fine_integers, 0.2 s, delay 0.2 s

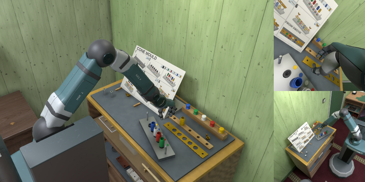R 54 -579 979, 2 0 -100, -7 -100 0, 37, tips 15 20 124, 24 73 126, 7 73 125. Base. Camera -685 149 1918, 64 -47 -60, -60 -80 -1
5372,-57929,97885,-31356,1040,-325,3730,1489,2030,12431,2401,7258,12556,665,7263,12519,0,0,0

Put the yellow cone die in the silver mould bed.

2755,-66222,96575,-31388,1200,-134,3686,1497,2039,12432,2398,7251,12557,665,7256,12521,12,0,1
